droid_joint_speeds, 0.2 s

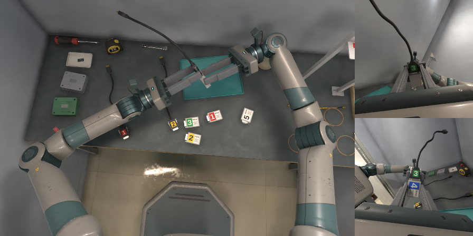R joints 64 19 -52 60 137 -90 -46, 639 12 999, -47 88 -12, 76 33 -56, 41. L joints 48 48 -63 115 -120 -6 -143, 643 48 1025, 50 -84 20, -76 -33 56, 39. Torso joints 642. Camera 286 81 1771, 25 2 -97, 8 -100 0

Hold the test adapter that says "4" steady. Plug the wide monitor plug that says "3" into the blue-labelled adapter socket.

[-0.02, 0.02, 0.01, 0.02, 0.00, 0.00, -0.01, 0.99, 0.05, 0.04, -0.03, 0.01, 0.01, -0.02, 0.04, 1.00, 0.000]
